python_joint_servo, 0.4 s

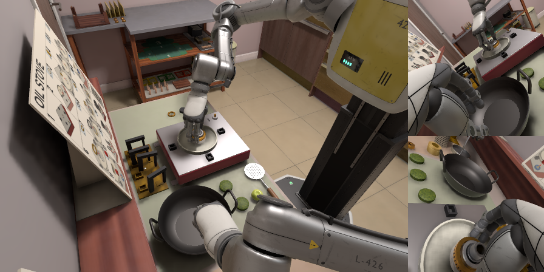R joints 31 67 -57 126 44 -46 26, 534 -230 100, 1 0 -100, 71 70 1, 55, tips 13 14 134, 26 85 135, 7 85 135, -11 46 60. L joints 55 48 -51 86 110 -62 -57, 666 141 158, 0 -20 -98, 1 98 -20, 26, tips 15 -30 134, 25 -71 135, 7 -72 135, -11 -43 71. Torso joints 793. Base. Camera 799 350 699, -32 -64 -69, -90 44 1
right.servo_j([0.540, 1.171, -0.995, 2.202, 0.770, -0.805, 0.454])
right.gripper.move(0.055)
right.move_thumb(0.013, 0.014, 0.134)
right.move_index(0.026, 0.085, 0.135)
right.move_middle(0.007, 0.085, 0.135)
right.move_ring(-0.011, 0.046, 0.060)
left.servo_j([0.965, 0.834, -0.891, 1.497, 1.921, -1.083, -0.988])
left.gripper.move(0.026)
left.move_thumb(0.015, -0.030, 0.134)
left.move_index(0.025, -0.071, 0.135)
left.move_middle(0.007, -0.072, 0.135)
left.move_ring(-0.011, -0.043, 0.071)
torso.move(0.793)
base.move(0.000, 0.000, 0.000)

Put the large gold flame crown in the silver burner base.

right.servo_j([0.569, 1.202, -0.980, 2.236, 0.814, -0.824, 0.459])
right.gripper.move(0.066)
right.move_thumb(0.012, 0.008, 0.134)
right.move_index(0.026, 0.093, 0.136)
right.move_middle(0.007, 0.093, 0.135)
right.move_ring(-0.011, 0.045, 0.063)
left.move_thumb(0.015, -0.029, 0.133)
